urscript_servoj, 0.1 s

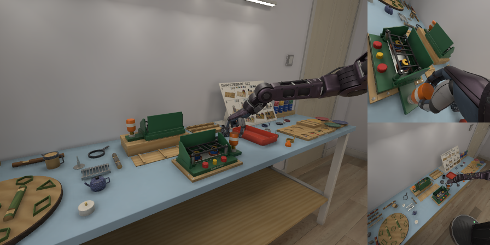R joints 24 54 -39 93 44 -49 23, 507 -298 88, -2 0 -100, 99 12 -2, 31, tips 12 18 104, 20 62 105, 4 61 105, -8 34 50, -17 33 46. Torso joints 752. Base. Camera 271 390 355, 56 -77 -29, -81 -58 -1
servoj([0.4242, 0.9496, -0.6783, 1.6185, 0.7689, -0.8553, 0.3952])
rq_move(158)
set_thumb([0.012, 0.018, 0.104])
set_index([0.020, 0.062, 0.105])
set_middle([0.004, 0.061, 0.105])
set_ring([-0.008, 0.034, 0.050])
set_little([-0.017, 0.033, 0.046])
set_torso([0.752])
set_base([0.000, 0.000, 0.0000])

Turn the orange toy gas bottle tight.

servoj([0.3567, 0.7693, -0.5410, 1.6949, 0.3064, -1.2395, 0.9922])
rq_move(203)
set_thumb([0.013, 0.025, 0.103])
set_index([0.020, 0.058, 0.105])
set_middle([0.004, 0.057, 0.104])
set_ring([-0.008, 0.034, 0.051])
set_base([0.000, 0.000, 0.0001])
